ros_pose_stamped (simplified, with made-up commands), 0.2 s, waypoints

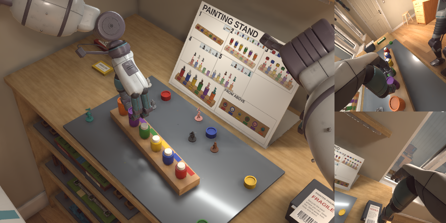R 703 -207 401, 12 1 -99, 99 -10 12, 119, tips 21 -14 152, 30 130 154, 6 130 155. L 577 300 100, 1 0 -100, -2 100 0, 23, tips 23 -37 153, 34 -79 154, 9 -80 154. Camera 55 -473 997, 46 55 -70, 76 -65 0
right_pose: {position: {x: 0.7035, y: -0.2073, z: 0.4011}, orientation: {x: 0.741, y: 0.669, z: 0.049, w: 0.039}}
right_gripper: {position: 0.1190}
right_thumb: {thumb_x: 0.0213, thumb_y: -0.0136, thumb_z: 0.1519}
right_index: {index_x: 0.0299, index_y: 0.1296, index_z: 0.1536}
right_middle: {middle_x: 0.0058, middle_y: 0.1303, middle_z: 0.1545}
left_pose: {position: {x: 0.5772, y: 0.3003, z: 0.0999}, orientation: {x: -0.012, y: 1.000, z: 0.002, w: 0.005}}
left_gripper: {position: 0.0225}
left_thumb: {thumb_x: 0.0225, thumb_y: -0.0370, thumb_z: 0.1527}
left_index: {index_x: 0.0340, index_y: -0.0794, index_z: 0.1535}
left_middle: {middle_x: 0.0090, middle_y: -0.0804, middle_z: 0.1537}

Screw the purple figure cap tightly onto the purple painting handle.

right_pose: {position: {x: 0.7050, y: -0.2071, z: 0.4001}, orientation: {x: 0.741, y: 0.669, z: 0.048, w: 0.038}}
right_thumb: {thumb_x: 0.0212, thumb_y: -0.0135, thumb_z: 0.1519}
right_index: {index_x: 0.0300, index_y: 0.1295, index_z: 0.1536}
left_pose: {position: {x: 0.5777, y: 0.2997, z: 0.0922}, orientation: {x: 0.235, y: 0.972, z: 0.001, w: -0.001}}
left_gripper: {position: 0.0078}
left_thumb: {thumb_x: 0.0249, thumb_y: -0.0641, thumb_z: 0.1434}
left_index: {index_x: 0.0319, index_y: -0.0677, index_z: 0.1500}
left_middle: {middle_x: 0.0084, middle_y: -0.0654, middle_z: 0.1482}
